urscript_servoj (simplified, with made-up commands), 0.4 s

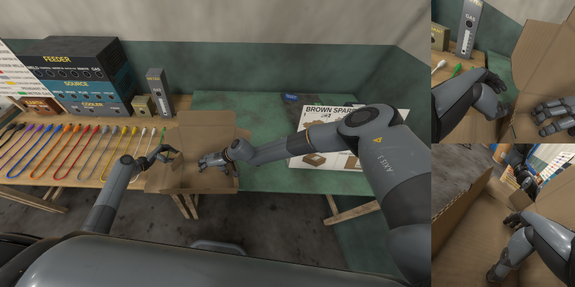R joints 80 31 -124 85 -8 7 86, 461 56 792, 1 -1 -100, 9 100 -1, 96, tips 16 -15 120, 30 111 120, 6 114 118, -19 114 117. L joints -13 22 5 100 86 -46 0, 502 244 831, 18 -87 -46, -98 -19 -4, 33, tips 18 -29 122, 26 -76 125, 6 -82 124, -16 -84 121. Torso joints 714. Base. Camera 119 8 1461, 60 7 -79, 12 -99 0
right: servoj([1.3926, 0.5413, -2.1615, 1.4791, -0.1458, 0.1241, 1.5019])
right: rq_move(0)
right: set_thumb([0.016, -0.015, 0.120])
right: set_index([0.030, 0.111, 0.120])
right: set_middle([0.006, 0.114, 0.118])
right: set_ring([-0.019, 0.114, 0.117])
left: servoj([-0.2217, 0.3854, 0.0842, 1.7393, 1.4932, -0.8008, -0.0078])
left: rq_move(167)
left: set_thumb([0.018, -0.029, 0.122])
left: set_index([0.026, -0.076, 0.125])
left: set_middle([0.006, -0.082, 0.124])
left: set_ring([-0.016, -0.084, 0.121])
set_torso([0.714])
set_base([0.000, 0.000, 0.0000])

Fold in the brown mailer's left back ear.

right: servoj([1.3905, 0.5052, -2.1905, 1.4406, -0.1339, 0.1315, 1.5124])
right: rq_move(1)
right: set_thumb([0.017, -0.010, 0.121])
right: set_index([0.030, 0.108, 0.121])
right: set_middle([0.006, 0.115, 0.119])
right: set_ring([-0.018, 0.114, 0.117])
left: servoj([-0.2073, 0.3688, 0.0348, 1.7387, 1.4929, -0.8228, 0.0241])
left: rq_move(132)
left: set_thumb([0.017, -0.015, 0.124])
left: set_index([0.026, -0.077, 0.125])
left: set_middle([0.006, -0.078, 0.124])
left: set_ring([-0.015, -0.077, 0.121])
set_torso([0.713])
set_base([0.000, 0.000, -0.0005])
